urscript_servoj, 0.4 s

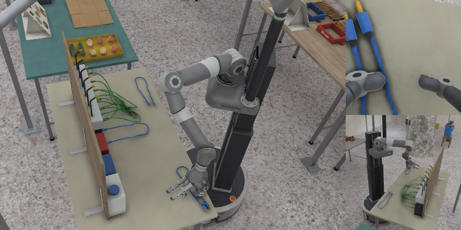R joints -37 84 46 113 53 -57 -14, 150 538 821, 13 45 -88, 85 41 34, 47, tips 0 -38 158, 30 125 157, 0 32 160, -30 122 159. Torso joints 943. Base. Camera 232 1498 2454, 5 -68 -73, -98 -17 9
servoj([-0.6540, 1.4723, 0.7947, 1.9799, 0.9233, -1.0032, -0.2491])
rq_move(176)
set_thumb([0.000, -0.038, 0.158])
set_index([0.030, 0.125, 0.157])
set_middle([0.000, 0.032, 0.160])
set_ring([-0.030, 0.122, 0.159])
set_torso([0.943])
set_base([0.000, 0.000, 0.0000])

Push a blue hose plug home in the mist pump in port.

servoj([-0.6462, 1.4487, 0.7705, 1.8812, 0.9228, -0.9067, -0.3422])
rq_move(184)
set_thumb([0.000, -0.033, 0.158])
set_index([0.030, 0.125, 0.156])
set_ring([-0.030, 0.126, 0.156])
set_torso([0.940])
set_base([0.000, 0.000, -0.0005])
